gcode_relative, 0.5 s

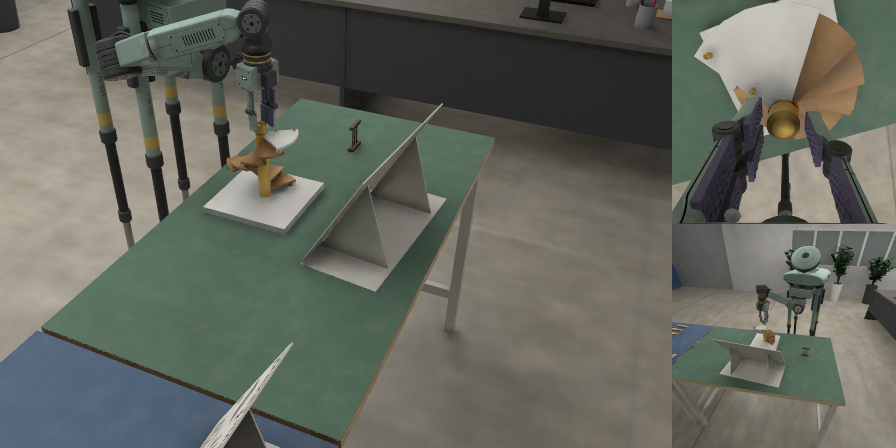R 610 -171 230, 0 0 -100, -7 -100 0, 36. Base. Camera 1628 -1173 947, -50 64 -58, 78 62 1

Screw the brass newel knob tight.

G91 G1 X-0.3 Y0.0 Z0.0 A0.0 B-0.1 C10.1 S15.8
